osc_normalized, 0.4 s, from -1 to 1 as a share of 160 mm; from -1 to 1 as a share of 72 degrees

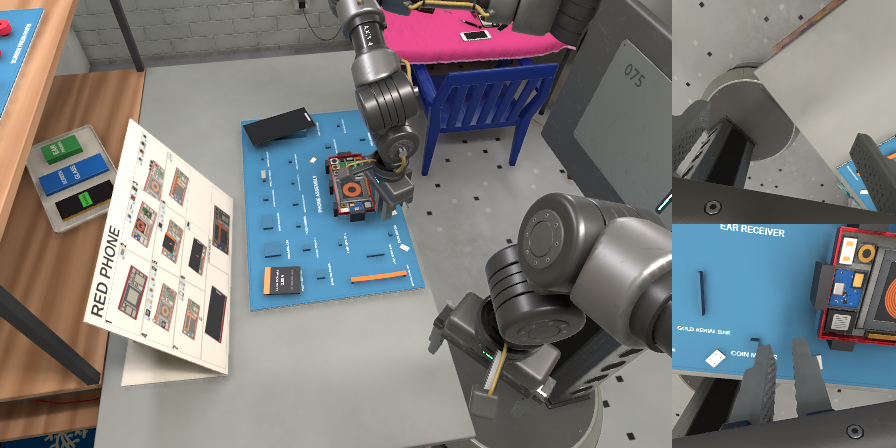R 383 -224 61, 0 0 -100, 25 -97 0, 15. L 401 189 245, 0 0 -100, 59 -81 0, 110. Base. Camera 623 349 836, -14 -58 -80, -97 23 0

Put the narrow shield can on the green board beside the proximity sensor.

[-0.155, 0.340, -0.156, 0.001, 0.003, 0.334, 0.49, 0.000, 0.000, 0.000, 0.000, 0.000, 0.000, -1.00, 0.000, 0.000, 0.000]
